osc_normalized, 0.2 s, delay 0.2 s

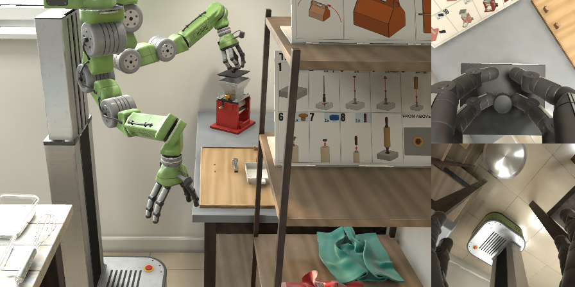R 315 -492 87, 0 0 -100, -76 -65 0, 126, tips 18 -74 147, 18 74 147, -18 74 147, -18 -74 147. L 537 399 286, 37 -24 -90, -53 -85 0, 11, tips 19 14 145, 18 -13 144, -18 -17 146, -18 17 146. Base. Camera 429 -1801 869, 1 92 -40, 100 0 2

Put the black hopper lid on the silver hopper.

[0.000, 0.000, 0.000, 0.000, 0.000, 0.000, -1.00, 0.000, 0.000, 0.000, 0.000, 0.000, 0.000, 0.000, 0.000, 0.000, 0.000, 0.000, 0.000, 0.002, -0.003, -0.002, 0.000, 0.000, 0.000, 0.98, 0.000, 0.062, 0.030, 0.000, -0.090, 0.043, 0.000, -0.088, 0.044, 0.000, 0.087, 0.047, 0.000, 0.000, 0.000]
